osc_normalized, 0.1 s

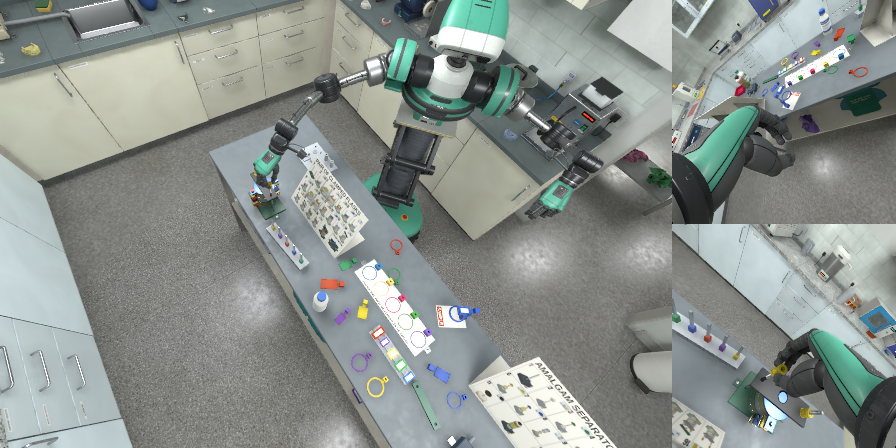R 609 -550 226, 5 2 -100, 86 -50 4, 8, tips 16 35 124, 25 57 126, 6 58 125, -10 43 56, -22 41 51. L 467 401 322, 0 0 -100, -92 39 0, 18, tips 15 -31 124, 23 -64 125, 6 -63 125, -10 -40 66, -22 -39 59. Base. Camera 1215 -227 1214, -46 -3 -88, -27 96 10

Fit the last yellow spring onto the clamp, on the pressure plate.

[0.001, 0.000, -0.017, 0.000, 0.000, 0.000, 1.00, 0.000, 0.000, 0.000, 0.000, 0.000, 0.000, 0.000, 0.000, 0.000, 0.000, 0.000, 0.000, 0.000, 0.000, 0.000, 0.000, 0.000, 0.000, 0.000, 0.000, 0.000, 0.63, 0.000, 0.000, 0.000, 0.000, 0.000, 0.000, 0.000, 0.000, 0.000, 0.000, 0.000, 0.000, 0.000, 0.000, 0.000, 0.000, 0.000, 0.000]
